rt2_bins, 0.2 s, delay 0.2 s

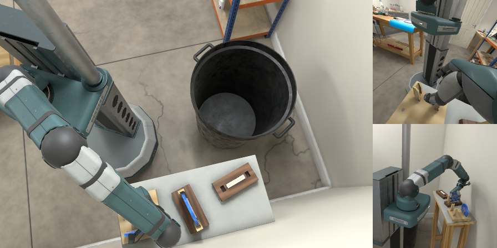R 287 416 1025, 28 -40 -88, -85 -53 -3, 26, tips 15 19 124, 15 75 125, 7 44 74. Base. Camera 208 593 1994, -25 -8 -97, -31 95 -1

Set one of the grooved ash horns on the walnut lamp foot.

0 129 127 124 127 128 128 186 128 128 128 128 128 128 128 128 128 128 128 128
